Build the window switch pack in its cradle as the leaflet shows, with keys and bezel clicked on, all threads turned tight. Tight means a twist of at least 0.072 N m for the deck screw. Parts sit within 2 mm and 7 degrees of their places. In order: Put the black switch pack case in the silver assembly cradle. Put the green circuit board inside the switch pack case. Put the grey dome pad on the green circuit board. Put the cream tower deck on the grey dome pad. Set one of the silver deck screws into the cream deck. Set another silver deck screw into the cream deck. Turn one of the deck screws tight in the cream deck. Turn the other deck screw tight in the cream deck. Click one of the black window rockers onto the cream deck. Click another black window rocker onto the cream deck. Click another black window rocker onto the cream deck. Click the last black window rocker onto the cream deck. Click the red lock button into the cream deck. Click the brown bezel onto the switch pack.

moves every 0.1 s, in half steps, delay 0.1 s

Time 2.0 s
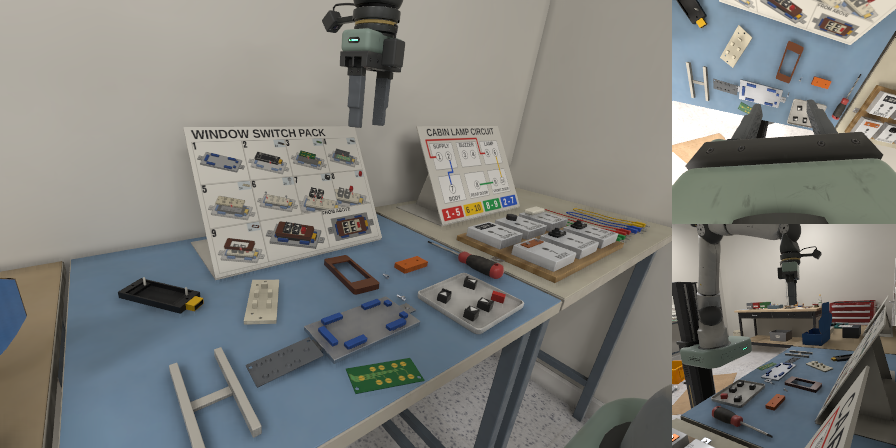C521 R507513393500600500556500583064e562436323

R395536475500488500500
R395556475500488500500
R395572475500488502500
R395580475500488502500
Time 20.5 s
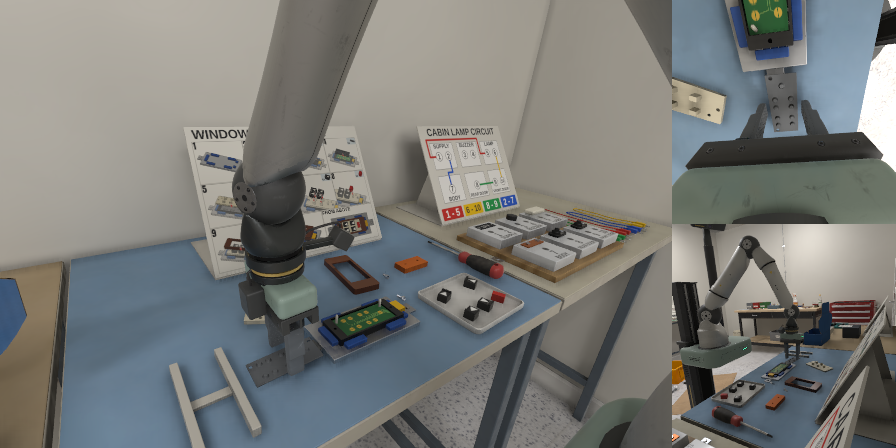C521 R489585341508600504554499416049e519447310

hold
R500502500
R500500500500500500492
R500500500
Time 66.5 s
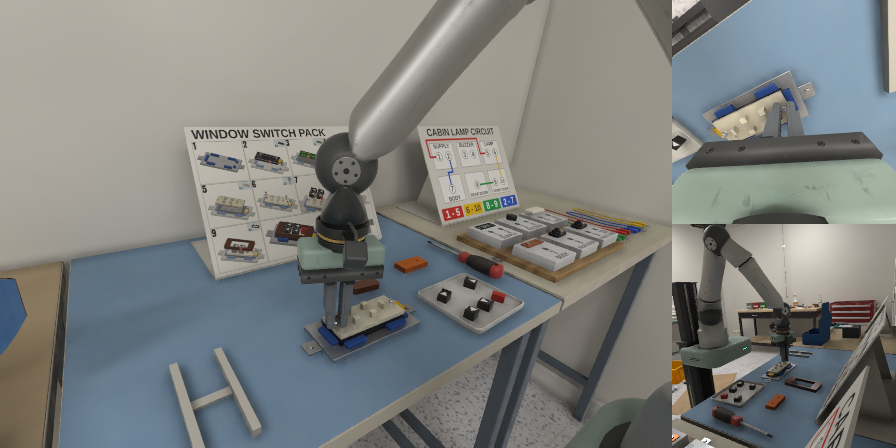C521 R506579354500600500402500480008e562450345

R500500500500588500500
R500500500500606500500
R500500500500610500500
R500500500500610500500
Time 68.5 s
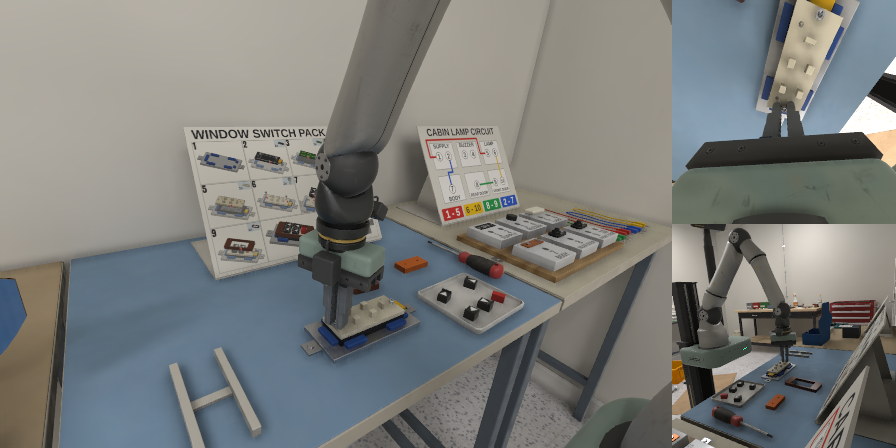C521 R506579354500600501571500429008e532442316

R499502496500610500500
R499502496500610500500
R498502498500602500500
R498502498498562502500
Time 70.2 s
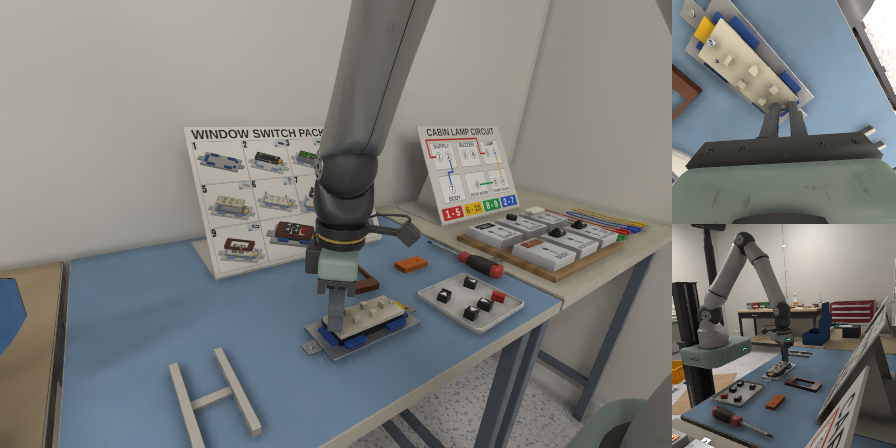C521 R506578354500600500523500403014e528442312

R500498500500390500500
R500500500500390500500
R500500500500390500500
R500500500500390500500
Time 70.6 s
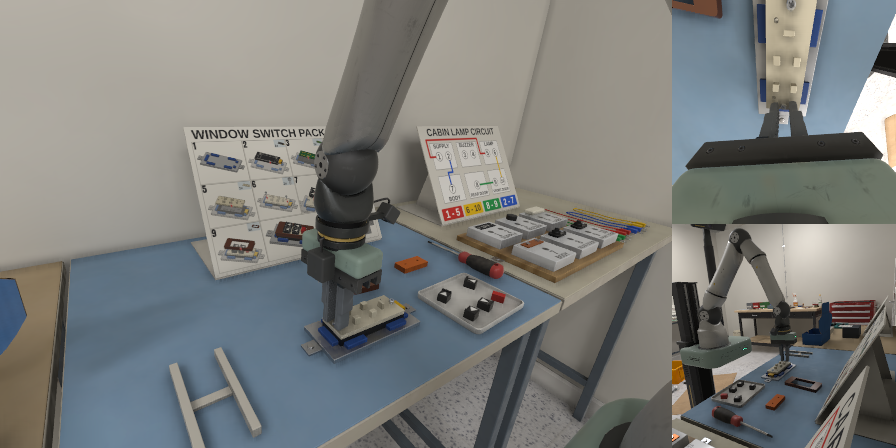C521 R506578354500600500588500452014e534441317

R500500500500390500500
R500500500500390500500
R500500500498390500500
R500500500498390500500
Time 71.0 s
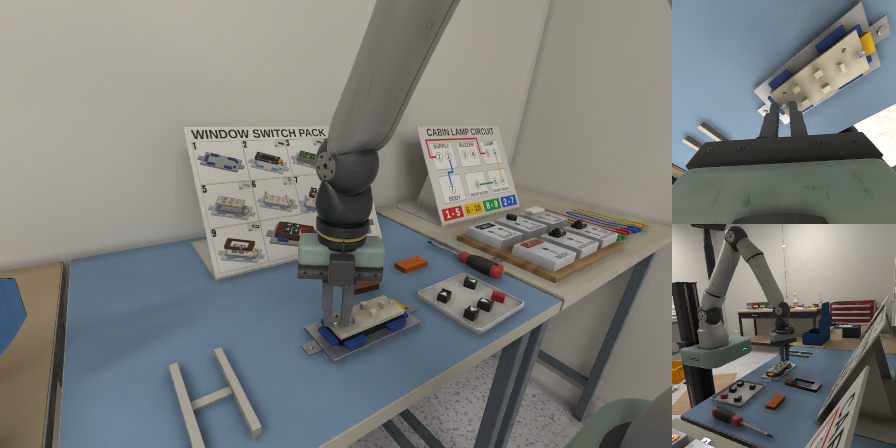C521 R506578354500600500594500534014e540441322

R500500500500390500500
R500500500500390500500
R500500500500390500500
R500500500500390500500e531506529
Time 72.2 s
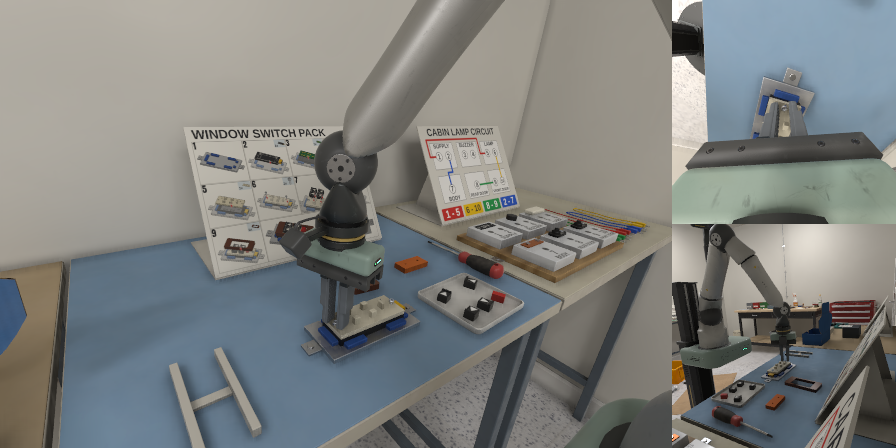C521 R506578354500600500407500536014e558447340

R500508500498398500500
R500506500500438500500
R500502500500480502486
hold
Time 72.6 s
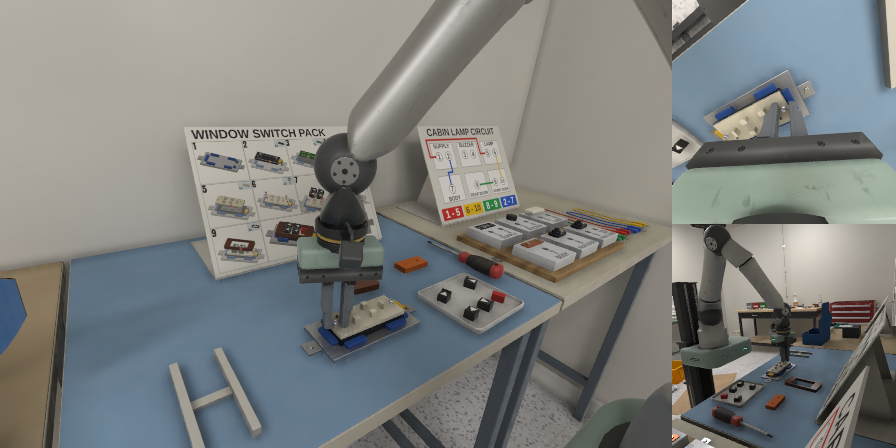C521 R506579354500600500402500478014e562450345

R500500502500500500500
R500500500
R500500500500508500500
R500500500500548500500
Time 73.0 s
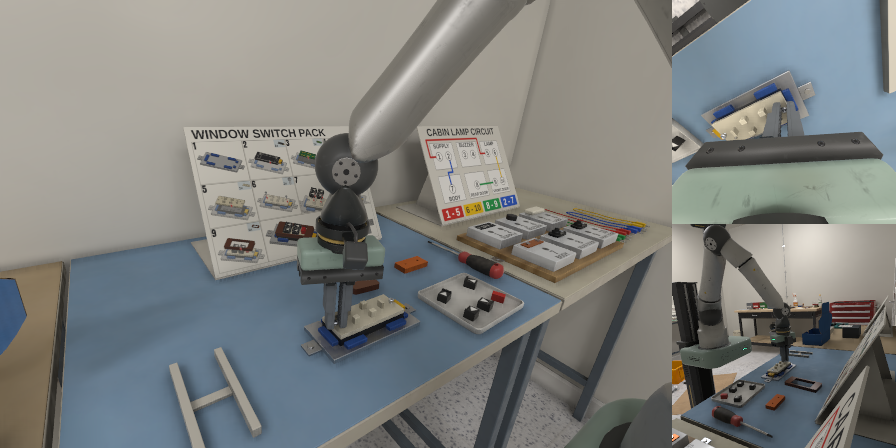C521 R506579354500600500402500480008e562450344

R500500500500590500500
R500500500500608498500e471484474
R500500500500610498500
R502500500500610500500
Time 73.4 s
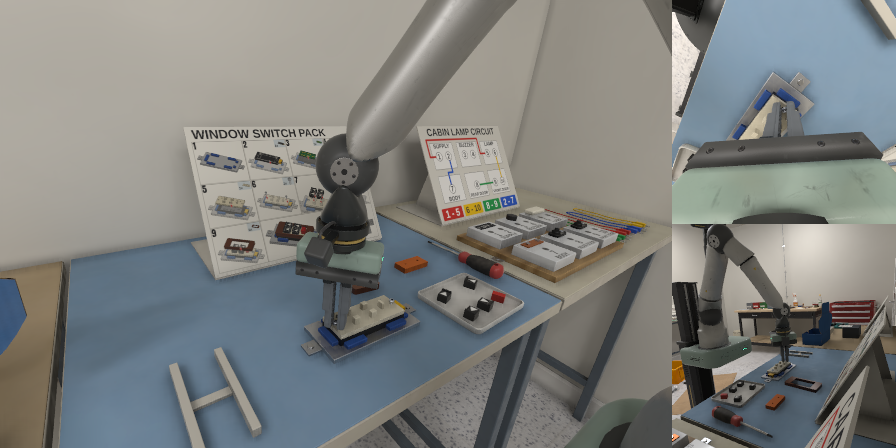C521 R506579354500600500415500552008e556446339

R500500500500610500500
R502500500500610498500
R502500498500610498500
R502500498500610500500
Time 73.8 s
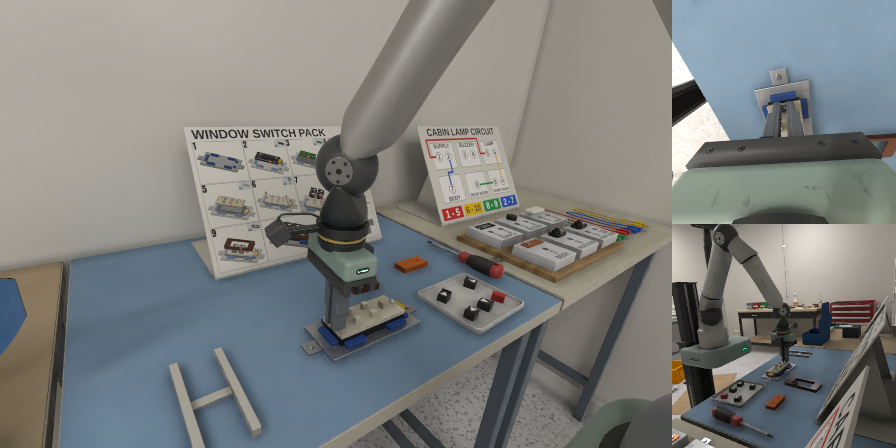C521 R506579354500600500472500596008e549444332

R502502498498610500500
R503502496498610500500
R503502496498608498500
R503502495498610500500
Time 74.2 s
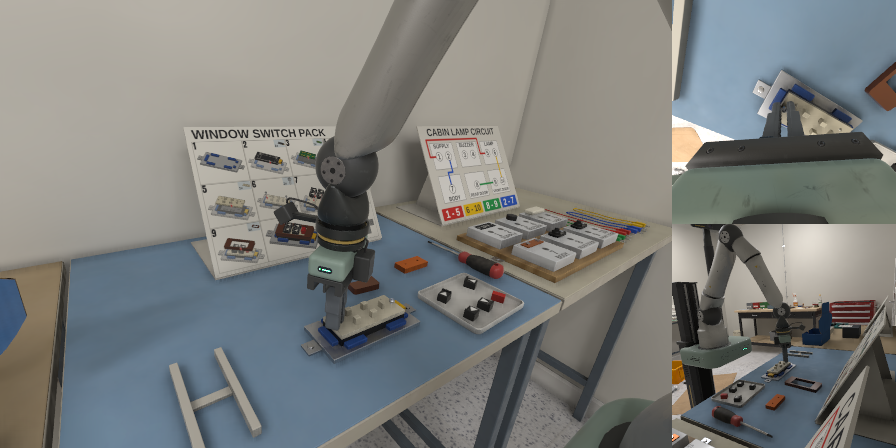C521 R506579354500600501561500579008e543442327

R501502494498610500500
R503502495498612500500
R501502494498610500500
R501502494498610500500
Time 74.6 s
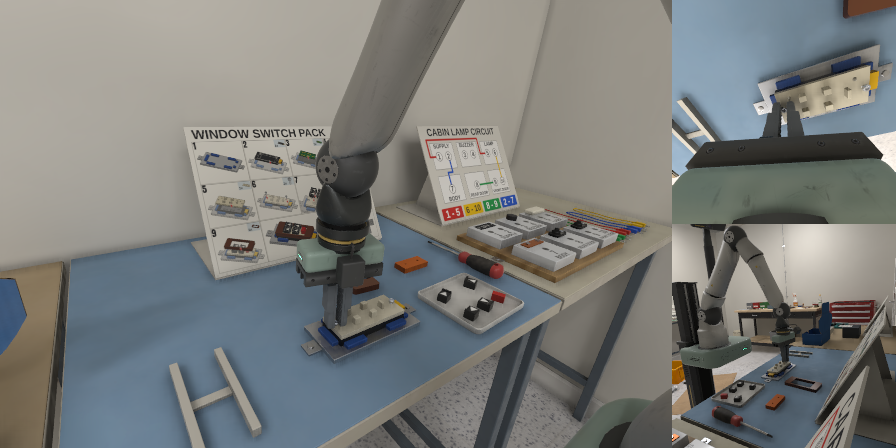C521 R506579355499600501600501506008e537442321

R499502494498610500500
R499502494498610500500
R499502494498608500500
R499502496498608500500
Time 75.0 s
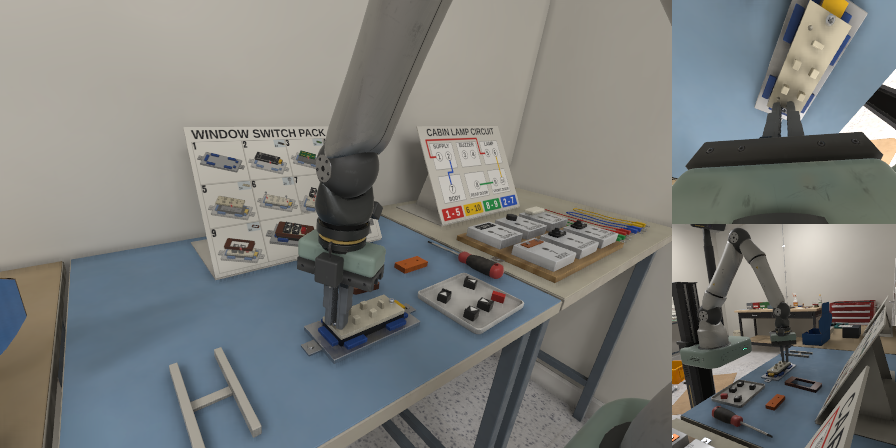C521 R506579354500600501571500430008e531442315

R497502495498610500500e479504484
R497502495500612500500
R499502496500602502500
R496502497500562502500
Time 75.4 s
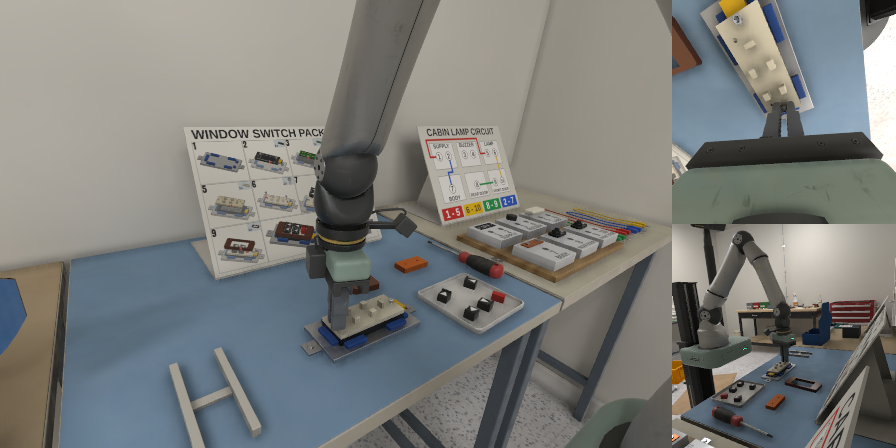C521 R506579354500600501506501400008e526443311

R496502497498522500510
R496502497498502500506
R498502498500498500500
hold
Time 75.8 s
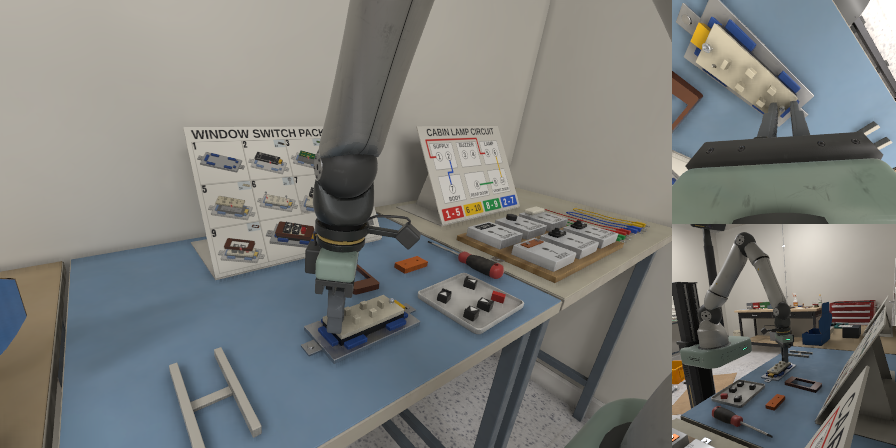C521 R506579354500600500487500401014e525443310

hold
hold
R500496500500452500500
R500492500500406500500
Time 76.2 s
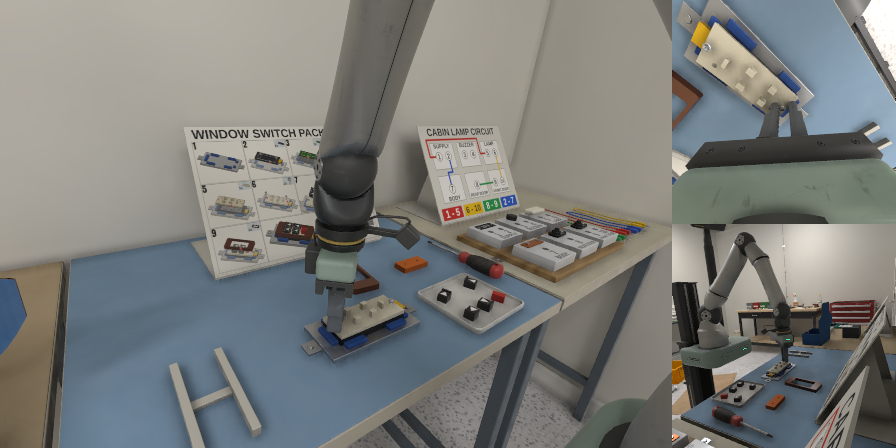C521 R506579354500600500502500400014e526443311

R502494500500392500500
R500498500500390500500
R500500500498390500500
R500500500498390500500
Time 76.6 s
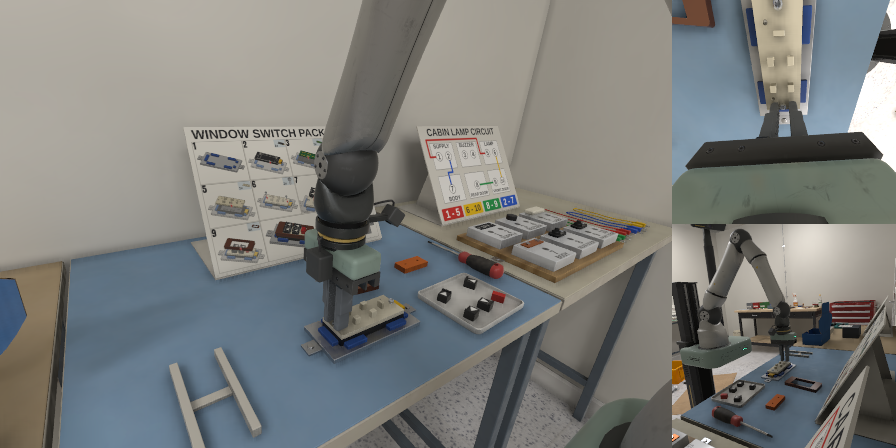C521 R506578354500600500582500443014e532442316

R500500500500390500500
R500500500500390500500
R500500500500390500500
R500500502500390500500
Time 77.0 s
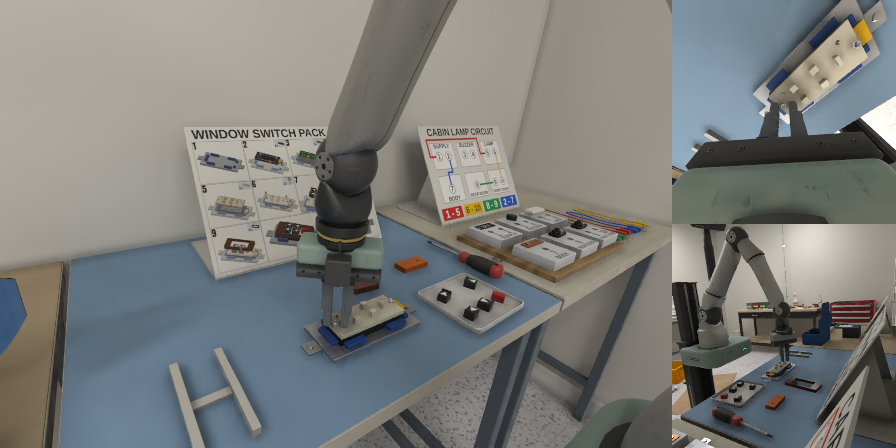C521 R506578354500600500597500524014e538441321

R500500500500390500500
R500500500500390500500
R500500500498392500500
R500500500498390500500
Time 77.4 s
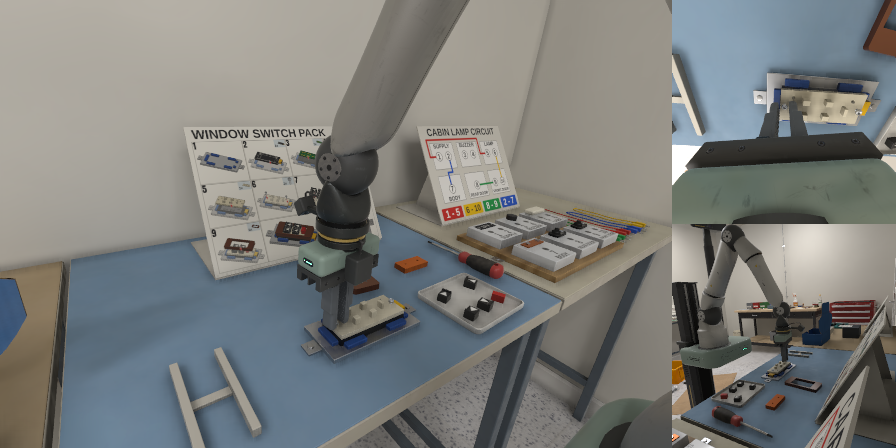C521 R506578354500600500547500588014e543442326

R500500500500390500500
R500500500500390500500
R500500500500390500500
R500500500500390500500
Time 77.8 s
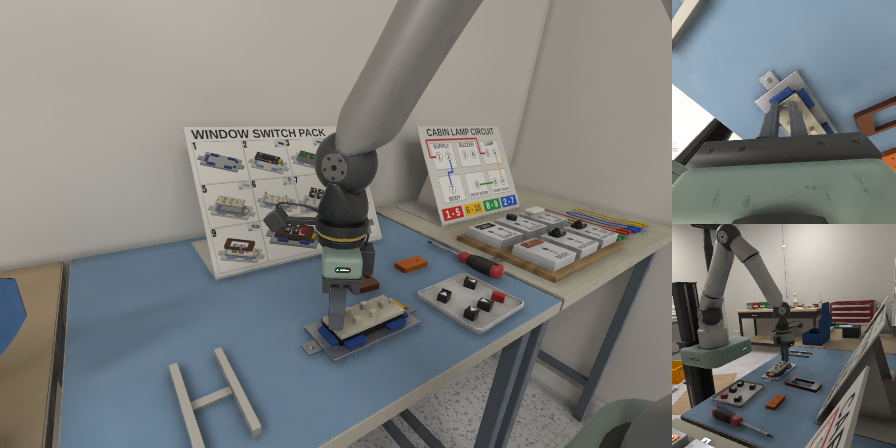C521 R506578354500600500465500594014e549443332

R500500498500390500500
R500502500500392500500e536514536
R500500500500392500500
R500500500498390500500
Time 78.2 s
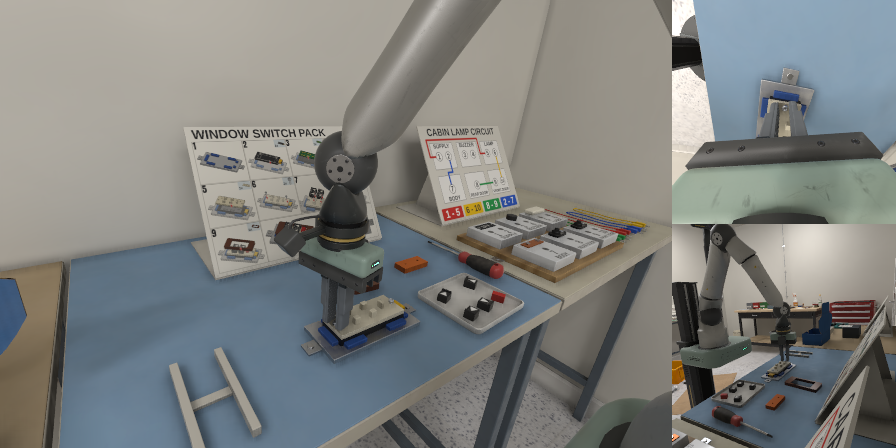C521 R506578354500600500407500537014e557446339

R500504500500390500500
R500510502500398502500
R500506500500436500500
R500502500500478500486
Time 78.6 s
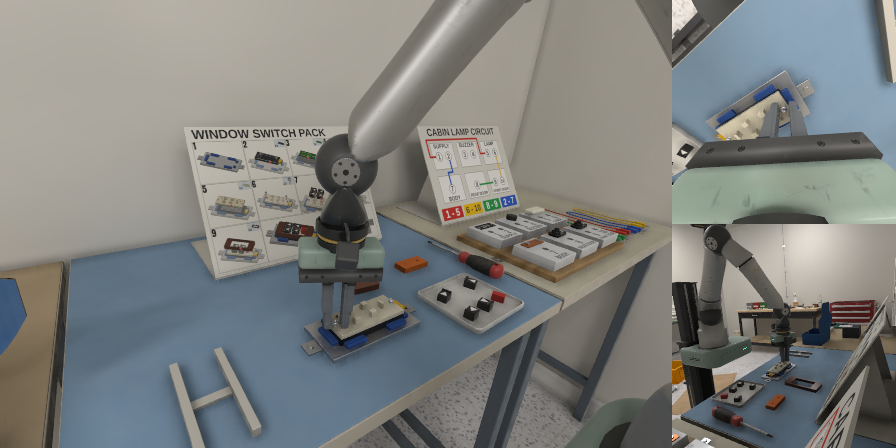C521 R506579354500600500403500477013e562450345

hold
hold
hold
R500500500500510500500
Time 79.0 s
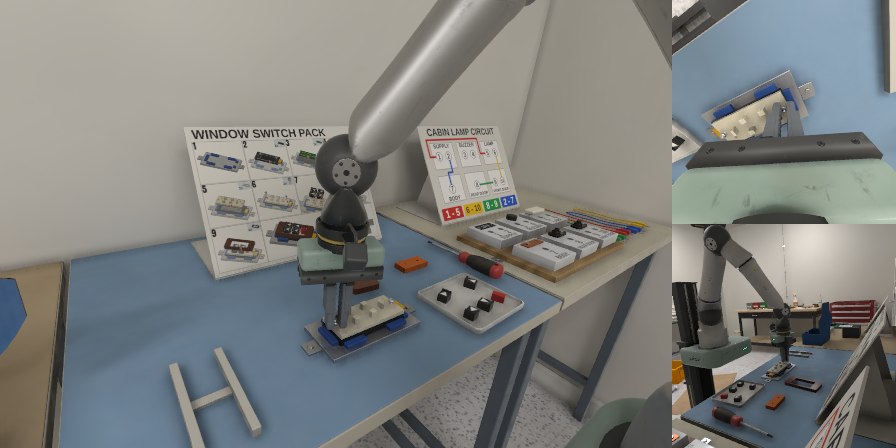C521 R506579354500600500402500478008e562450345

R500502500500548500500
R500502500500588500500
R500502500500606500500
R500502498500610500500
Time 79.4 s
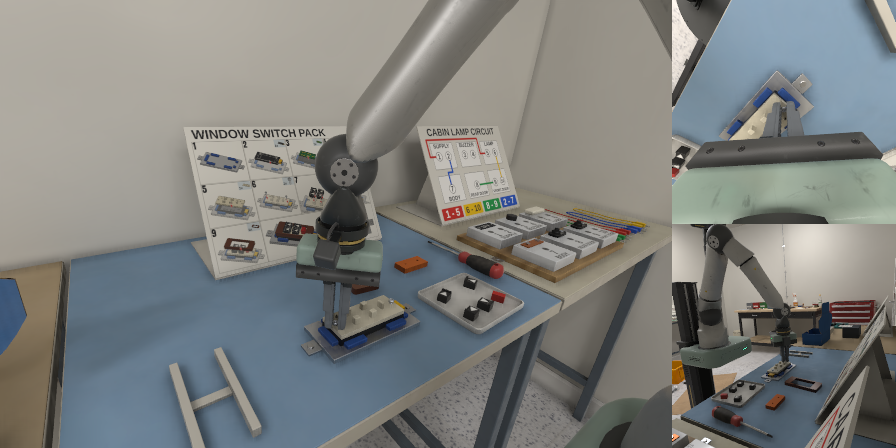C521 R506579354500600500409500542008e557447340

R500502498500612500500
R500502498500612500500
R502502500500610500500
R502502498498610500500
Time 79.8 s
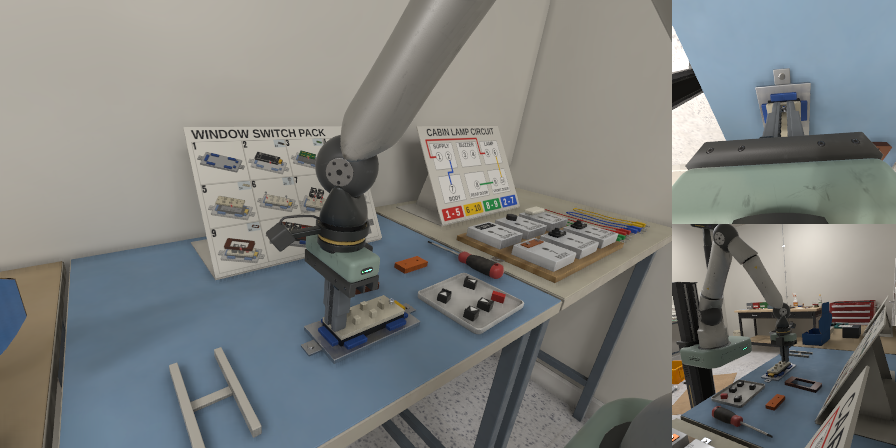C521 R506579354499600500471499596008e550444334

R502502498498610500500
R502502498498610498500
R502502498500610498500
R503502496500612500500
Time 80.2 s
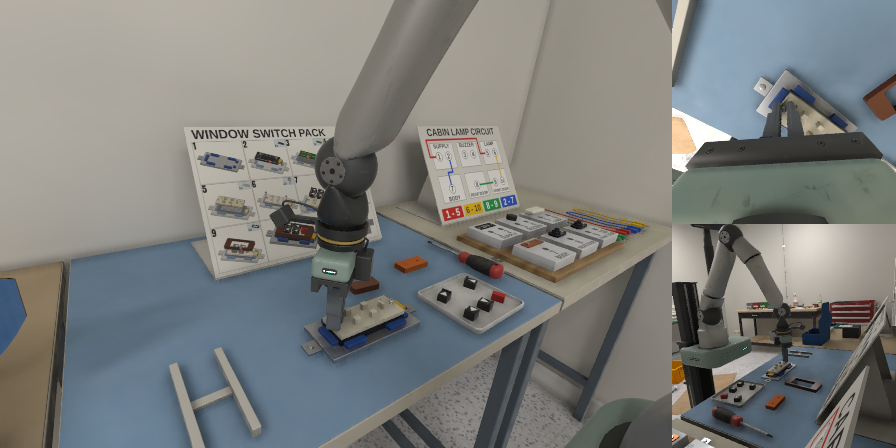C521 R506579354500600501553500585008e544443328

R503502496500610500500
R501502496498610500500
R501502496498612500500
R501502496498612500500
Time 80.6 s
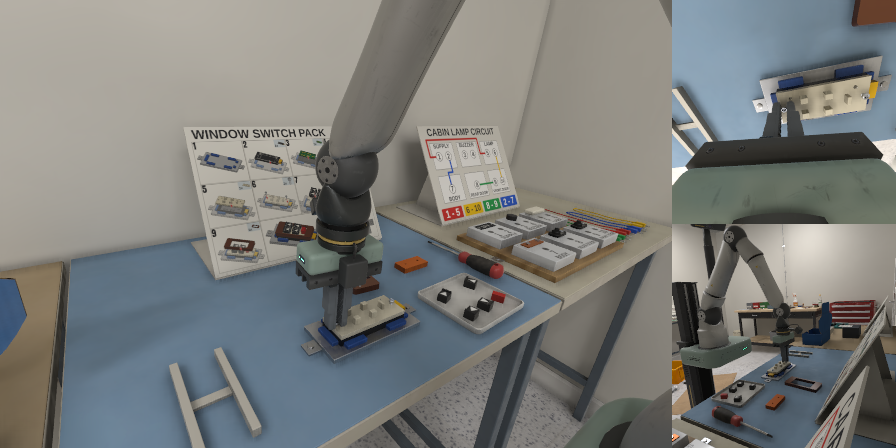C521 R506579354500600501596500527008e538442322

R501502496498610500500
R501502496498610500500
R499502496500610500500
R499502496500610500500
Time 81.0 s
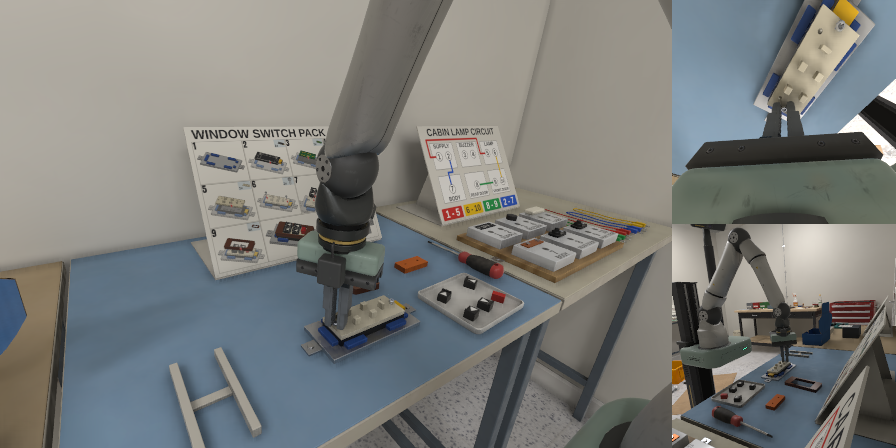C521 R506579354500600501584500446008e532442317

R499504496498610500500
R499504496498610500500e477506481
R499504496500610500500
R498504498500604500500
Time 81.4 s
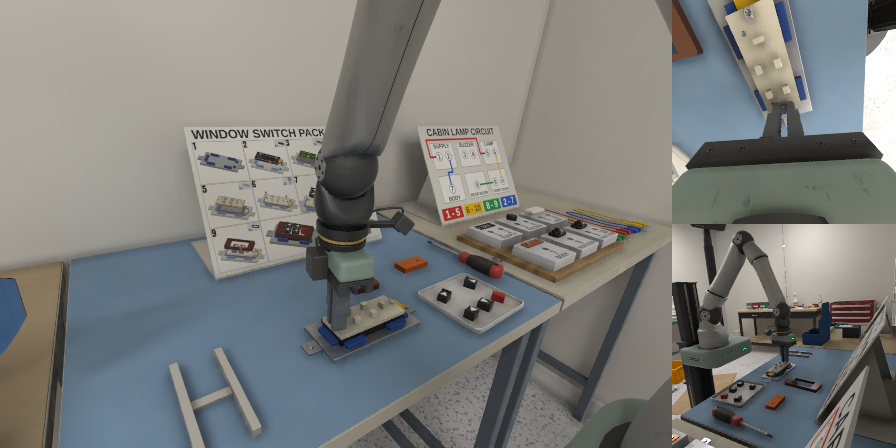C521 R506579354500600500506500400008e527443312

R498504498500564500500
R498504498500522500510
R498504498500504500506
hold
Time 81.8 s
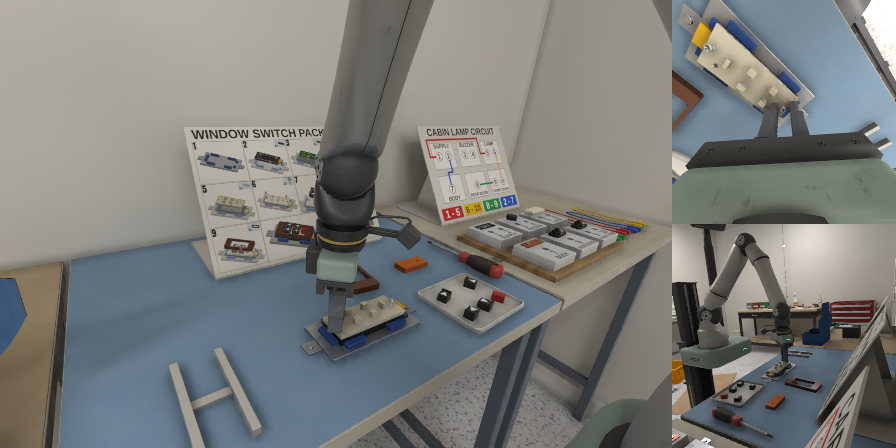C521 R506579354500600500487500401015e524444310

hold
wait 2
R500498500500452500500
R500494500500404500500
R500494502500388500500
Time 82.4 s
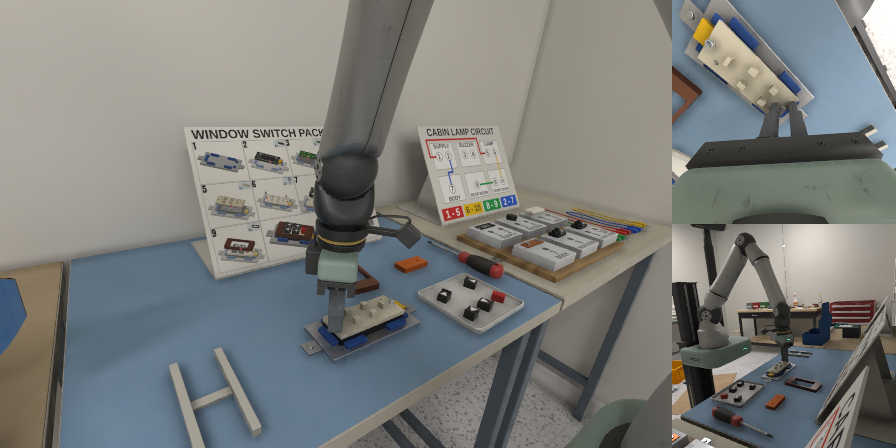C521 R506579354500600500522500402014e527443311

R500496500500390500500
R498500500498390500500
R500500500498390500500
R500500500500390500500
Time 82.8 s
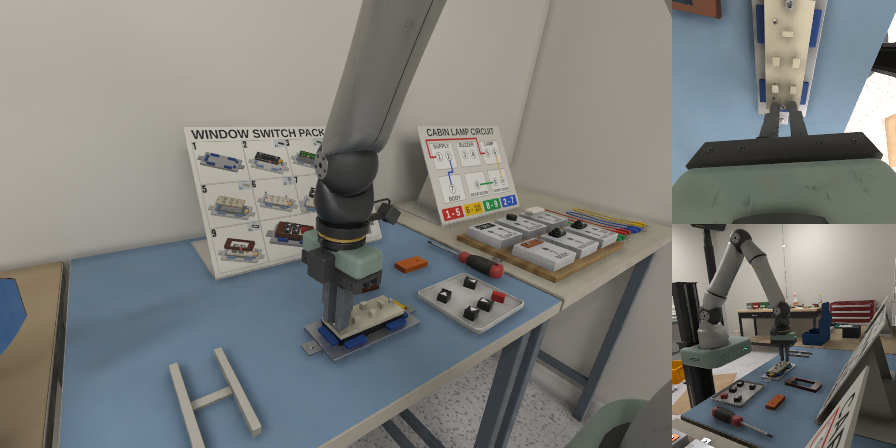C521 R506578354500600500588500452014e533442317

R500500500500390500500
R500500500500390500500
R500500502500390500500
R500500500500390500500
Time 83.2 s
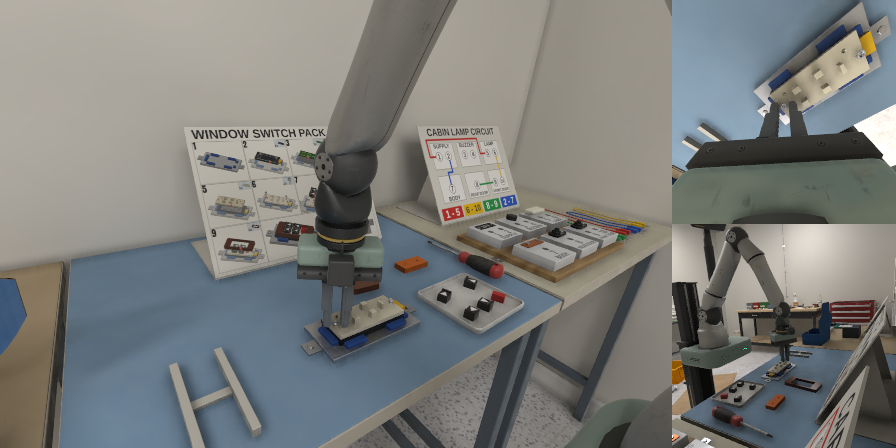C521 R506578354500600501594500534014e538441322

R500500500498392500500
R500500500498392500500
R500500500500390500500
R500500500500390500500
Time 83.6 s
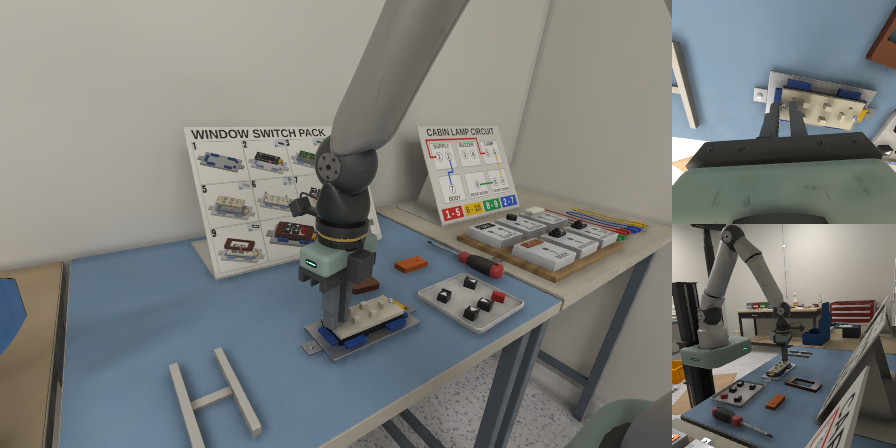C521 R506578354500600500547500588014e544442327

R500500500500390500500e532506533
R500502500500390500500
R500502500500390500500
R500500498500390500500
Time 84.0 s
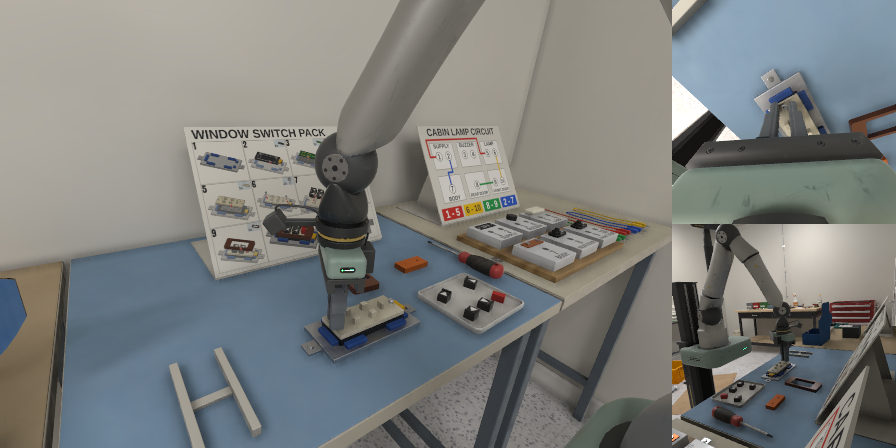C521 R506578354500600500455500589014e551444334

R500500500500392502500
R500500500498390500500
R500502500500390500500
R500506500500390500500
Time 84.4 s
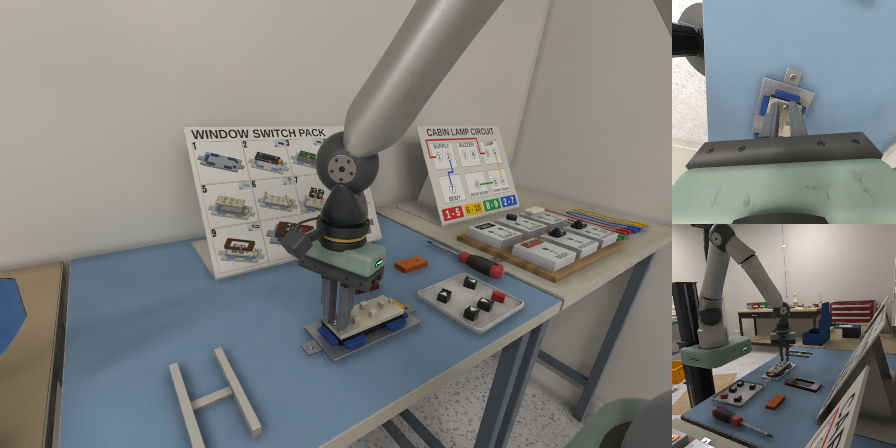C521 R506578354500600500404500526014e558447340

R500508500500398500500
R500506502500438500500
R500502500500480500487
hold
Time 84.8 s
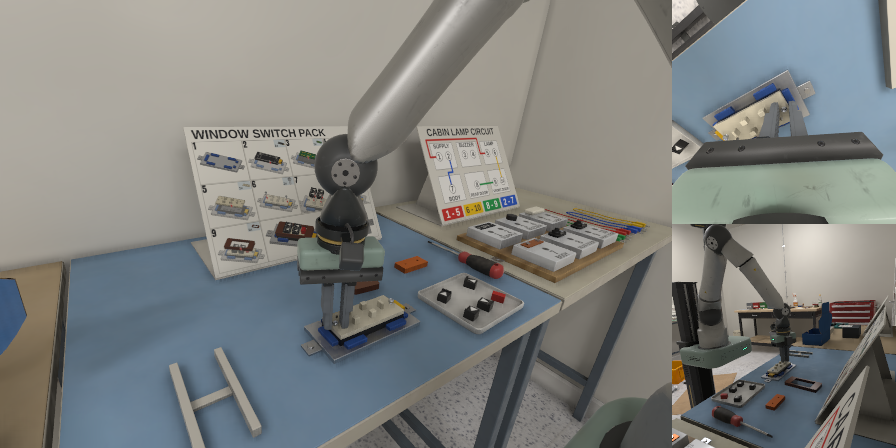C521 R506579354500600500402500478011e561450344

hold
hold
R500502500500508500500
R500502498500546500500
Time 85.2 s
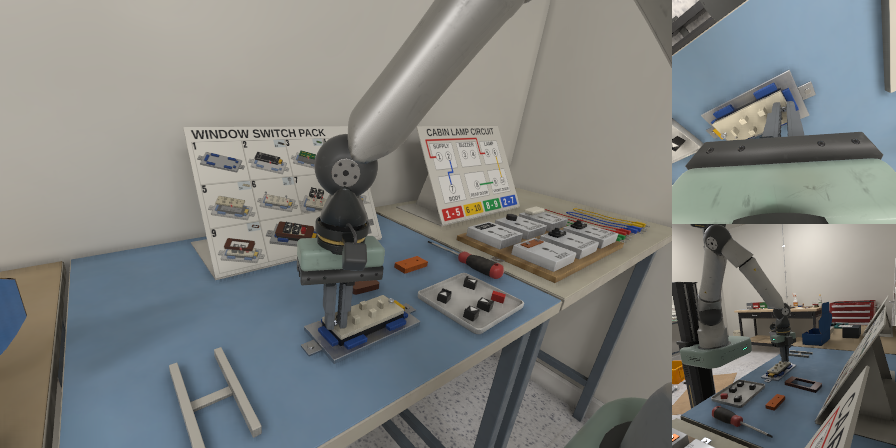C521 R506579354500600500402500480008e561449344

R500502498500590500500
R500502498500608500500
R500502500500612500500
R500502500500612500500
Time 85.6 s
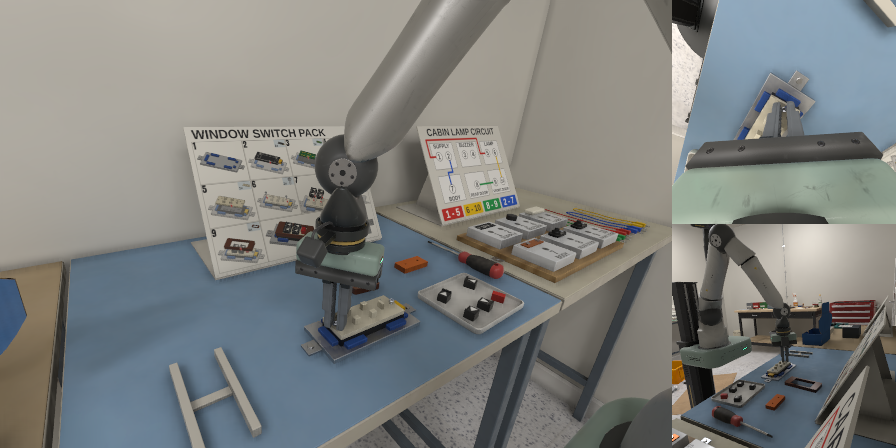C521 R506579354500600500420500560008e554446338

R500502500500612500500
R502504500500612500500
R502504498500612500500
R502504498500612500500
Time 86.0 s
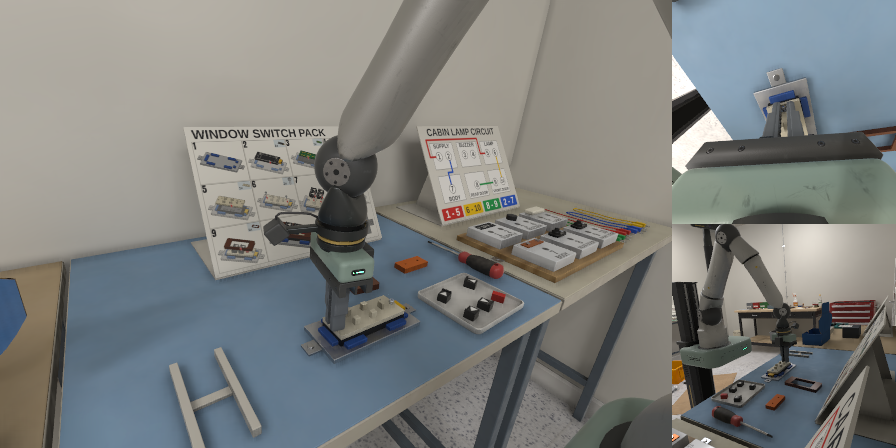C521 R506579354500600500492500600008e548443332

R502504498500612500500
R502504498498610500500
R503504496498610500500
R503504496500612500500
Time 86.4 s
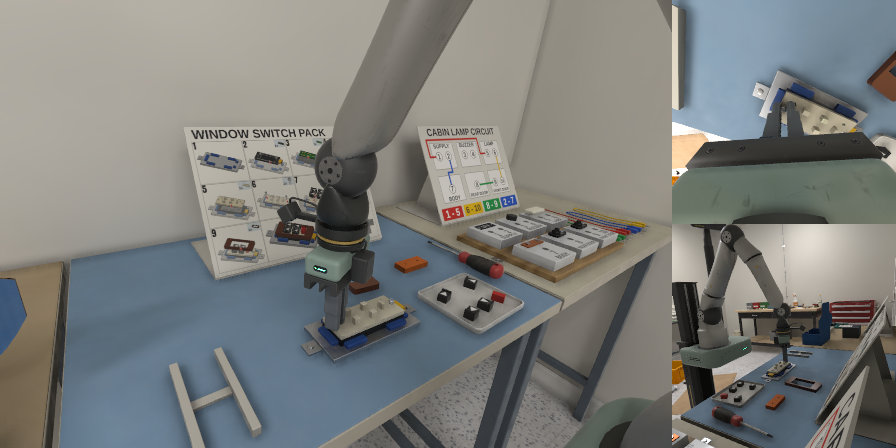C521 R506579354500600501569500573008e542442326

R501504496500612500500
R501504496498612500500
R501504496498610500500
R501504496500610500500
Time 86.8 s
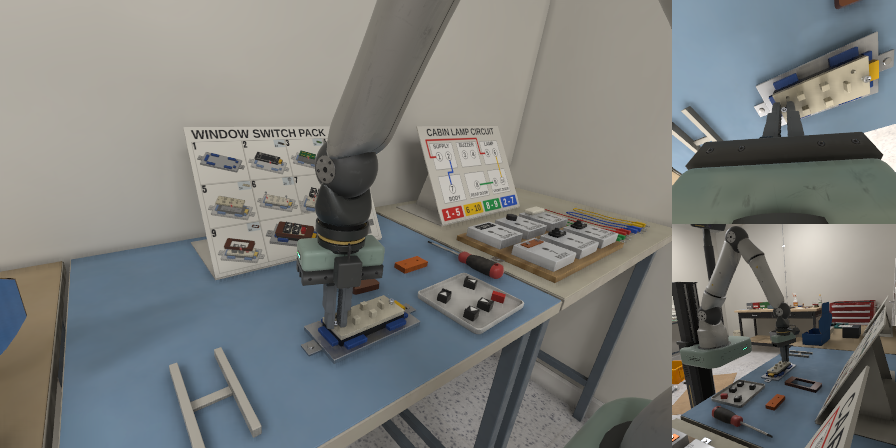C521 R506579354500600500600500496008e536442321

R501504496500610500500
R499504496500612500500
R499504496500612500500e477506481
R499504496500610500500
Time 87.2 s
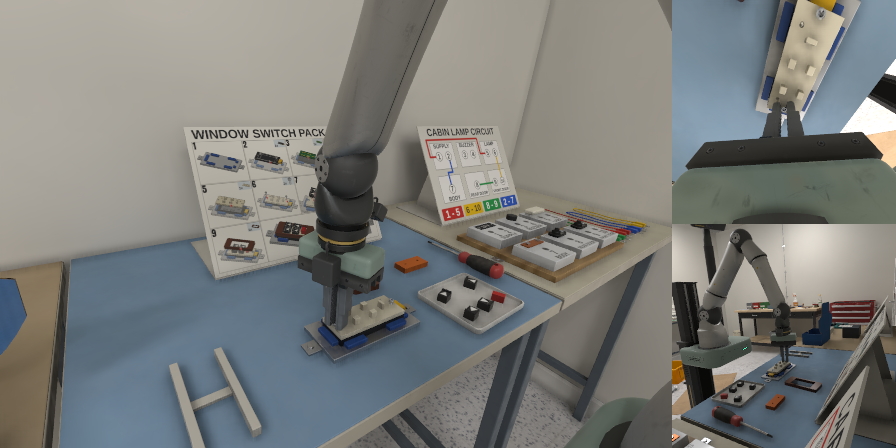C521 R506579354501600501571500430008e530442315

R499504496500610502500
R499504496500610500500
R498504498498604500500
R498504498500564500500
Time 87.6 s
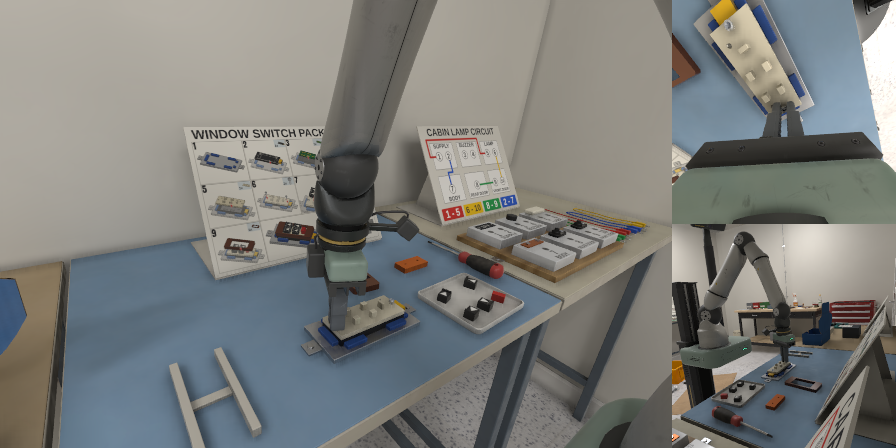C521 R506579354500600500492500400008e525444310

R498504498500522500510
R498504498500504500506
hold
hold
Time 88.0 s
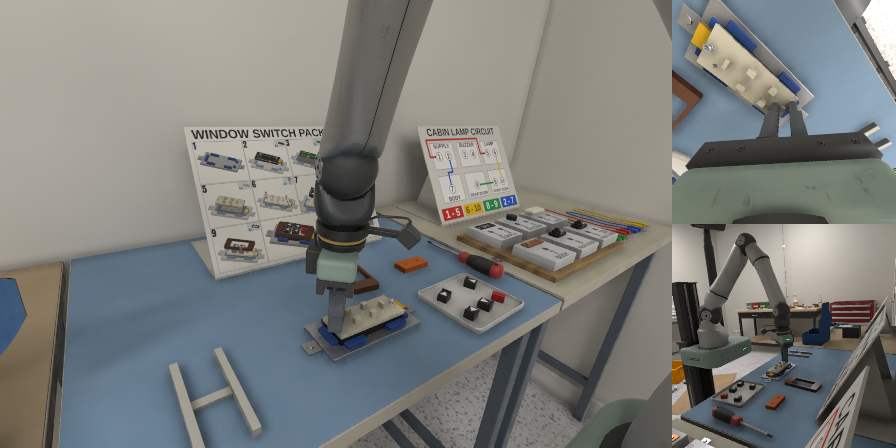C521 R506579354500600500487500401014e524444309

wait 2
R500500502500456500500
R500494502500414500500
R500494502500400500500
R500498500500398500500
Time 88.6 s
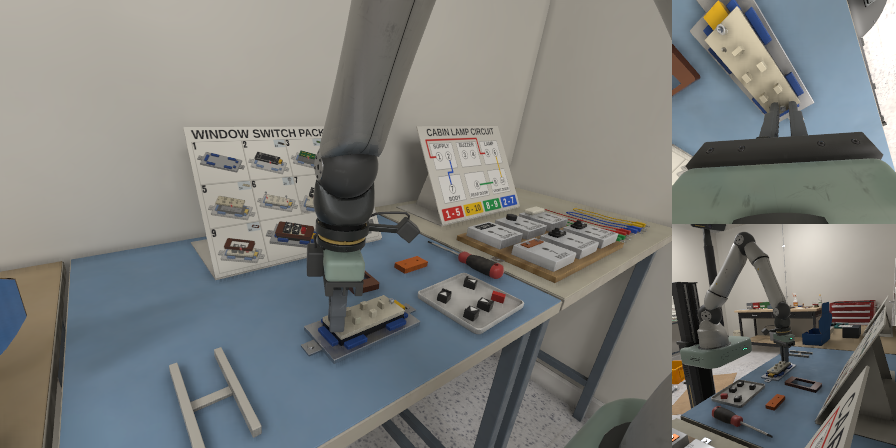C521 R506578354500600500537500407013e528442312

R498500502500398500500
R500500502498400500500
R500500500498400500500
R500500500500400500500
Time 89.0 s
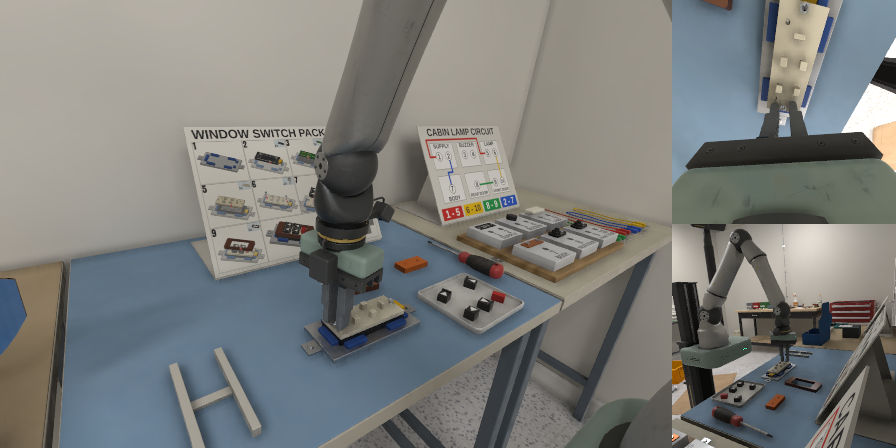C521 R506578354500600500592500460014e533442317

R500500500500400500500
R500500500500398500500
R500504500500398500500
R500506500500408500500
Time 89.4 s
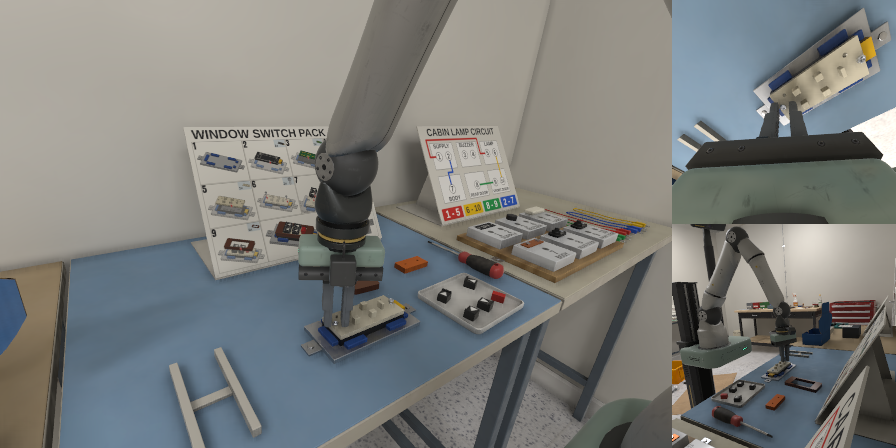C521 R506579354500600501596500526014e538442322

R500506500498444500500
R500506500498480500500
R500508500500498500500
R500510500500502500495
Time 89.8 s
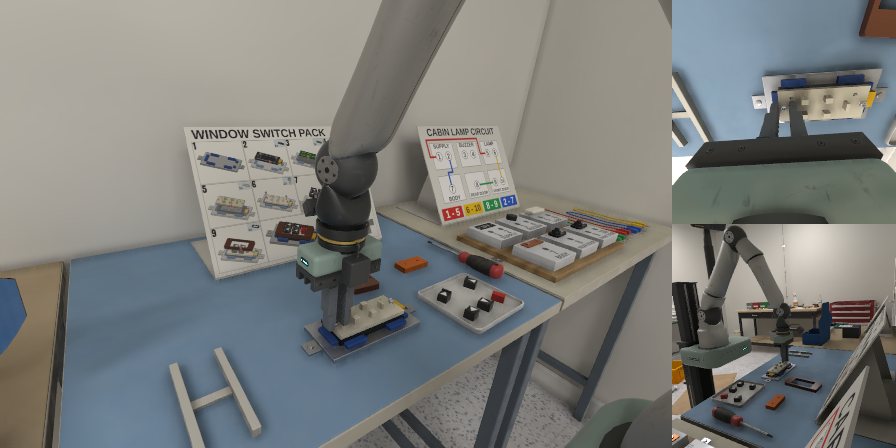C521 R506579354500600500581500558014e540442324

hold
R500510500500502500497
hold
R500510500500506500497
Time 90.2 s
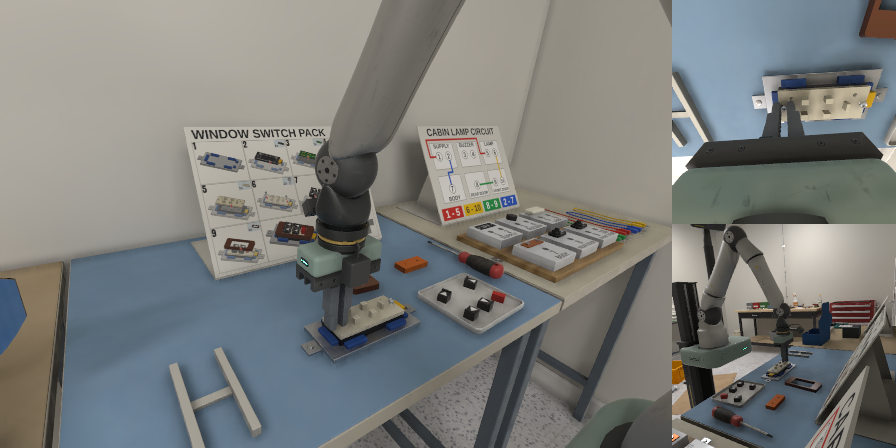C521 R506579354500600500581500558008e539442324

R500510500500528500500
R500510500500554500500
R500510500500566500500
R500510500500568500500
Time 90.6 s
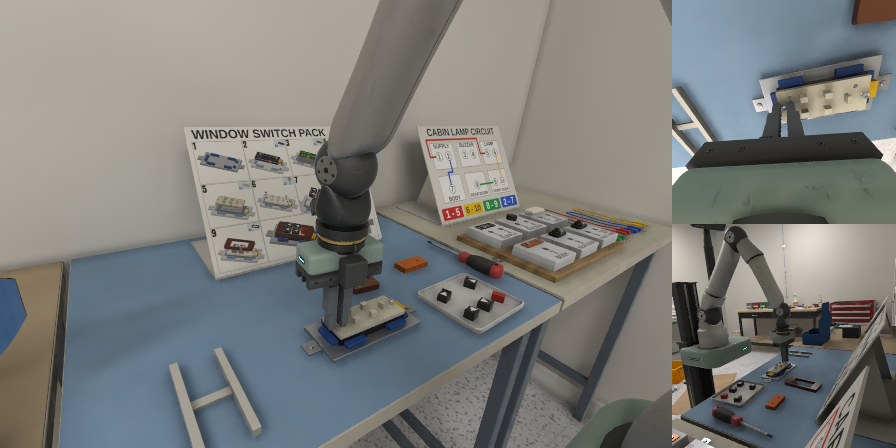C521 R506579354500600500593500536008e537442322

R500510500500568500500
R500510500500568500500
R500510500500568500500
R502510500500568500500
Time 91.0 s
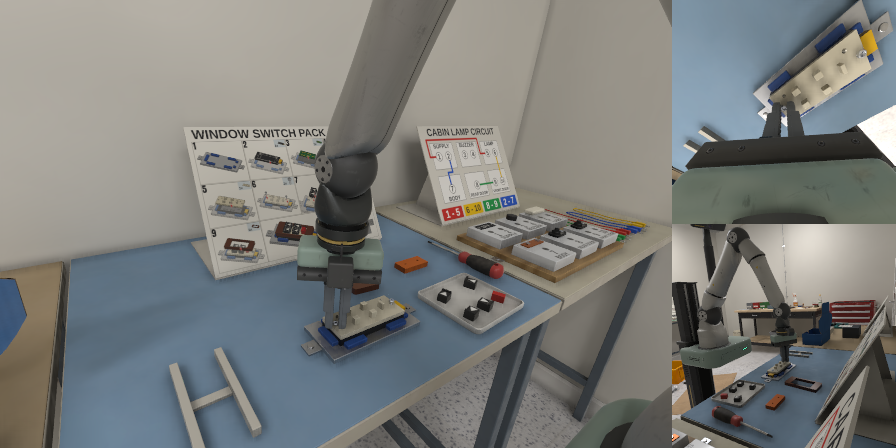C521 R506579354500600500598500482008e534442319

R502510498500570500500
R502510498500570500500
R500510498500568500500
R500510498500564500500
